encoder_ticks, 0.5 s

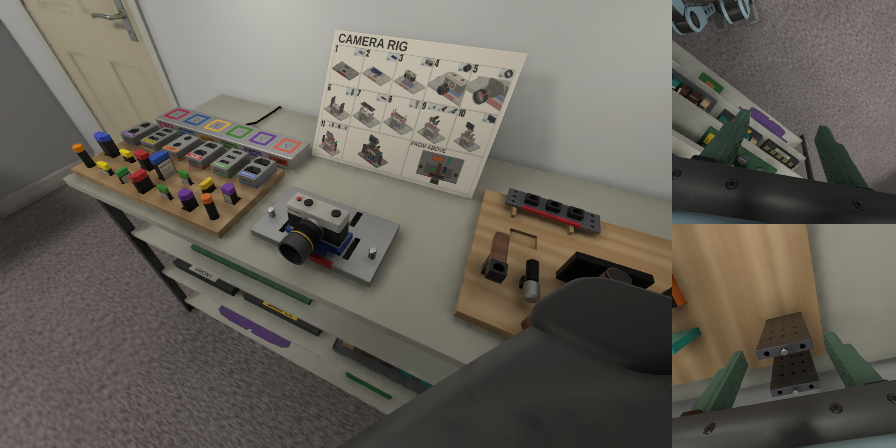R joints 111 116 -79 70 -88 94 -81, 150 -804 135, 0 0 -100, 58 -81 0, 83. L joints 155 62 -94 125 -61 102 -139, 367 272 270, 0 0 -100, 42 91 0, 70. Torso joints 366. Base. Head -27 47. Camera 200 -36 467, 61 -31 -73, -45 -89 0
3315,3364,1148,2844,1048,3119,1128,83,3806,2754,983,3474,1356,3213,466,70,366,0,0,2048,1745,2578

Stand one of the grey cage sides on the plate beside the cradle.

3350,3363,1071,2848,1050,3071,1129,83,3804,2754,982,3475,1354,3211,465,70,367,0,0,2048,1744,2578
